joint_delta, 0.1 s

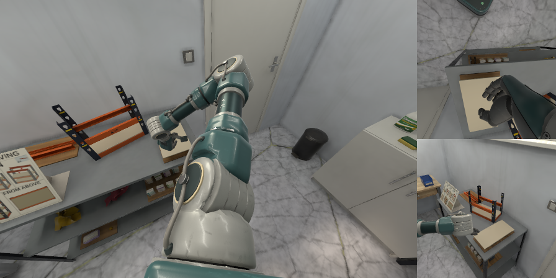R joints 45 102 -79 115 54 -62 -46, 289 -573 188, -6 -87 -48, 25 46 -85, 25, tips 15 27 124, 21 67 126, 4 66 125, -12 68 122, -28 70 109. Torso joints 814. Base. Head -84 47. Camera 59 -86 735, 7 -67 -74, -99 -10 0

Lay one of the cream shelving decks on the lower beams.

R461484485496474528378500t500500500i500500500m500500500r500500500l500501500 B500500500
